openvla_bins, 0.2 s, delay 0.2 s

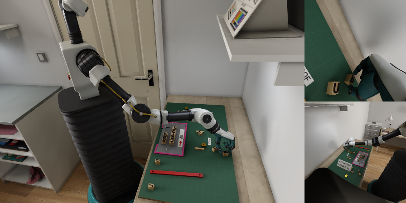R 376 252 960, 11 98 19, 99 -12 2, 17, tips 15 24 124, 16 69 125, 6 43 74, -10 41 66, -21 39 60. Base. Camera 789, -9 -85 -52

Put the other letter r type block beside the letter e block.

128 127 128 128 128 128 45 128 128 128 128 128 128 128 128 128 128 128 128 128 128 128 128 128 128
